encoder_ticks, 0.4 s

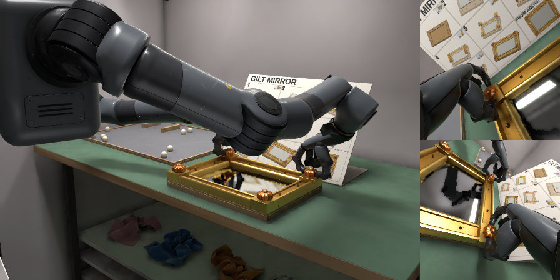R joints 51 34 -32 62 86 -80 -65, 659 -167 44, -1 2 -100, 7 100 1, 15, tips 17 26 107, 26 70 108, 6 44 72, -13 40 64. L joints 32 35 -50 107 12 -86 72, 586 106 47, 1 1 -100, -97 -22 -1, 17, tips 17 -23 107, 26 -69 108, 6 -44 72, -13 -40 64. Torso joints 632. Base. Camera -112 -860 393, 53 81 -25, 84 -55 1
2631,2434,1681,2750,3031,1136,1305,15,17,26,107,26,70,108,6,44,72,-13,40,64,2417,2446,1483,3267,2179,1068,2866,17,17,-23,107,26,-69,108,6,-44,72,-13,-40,64,632,0,0,2048

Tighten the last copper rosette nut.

2476,2507,1676,3029,2770,1339,1867,0,19,41,102,25,54,101,6,44,68,-13,40,59,2434,2583,1495,3293,2450,1348,2456,1,20,-41,101,25,-55,102,6,-44,67,-13,-40,59,632,0,0,2048
